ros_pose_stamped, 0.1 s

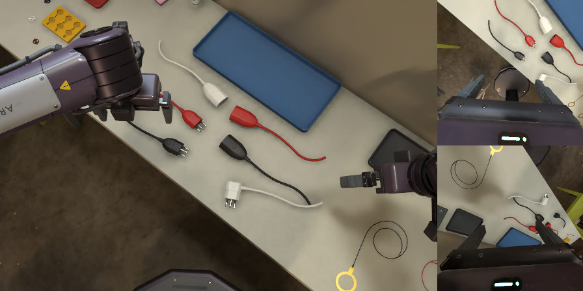R 387 -376 205, 18 31 -93, -16 95 28, 110. L 482 70 249, 0 0 -100, 0 -100 0, 110. Camera 171 -94 977, 33 1 -94, 4 -100 0
right_pose: {position: {x: 0.3871, y: -0.3762, z: 0.2047}, orientation: {x: -0.067, y: 0.981, z: 0.151, w: 0.103}}
right_gripper: {position: 0.1100}
left_pose: {position: {x: 0.4821, y: 0.0699, z: 0.2495}, orientation: {x: -1.000, y: 0.000, z: 0.001, w: 0.001}}
left_gripper: {position: 0.1100}

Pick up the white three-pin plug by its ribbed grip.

right_pose: {position: {x: 0.3935, y: -0.3499, z: 0.1780}, orientation: {x: -0.155, y: 0.960, z: 0.194, w: 0.129}}
left_pose: {position: {x: 0.4823, y: 0.0698, z: 0.2494}, orientation: {x: -1.000, y: 0.000, z: 0.000, w: 0.000}}
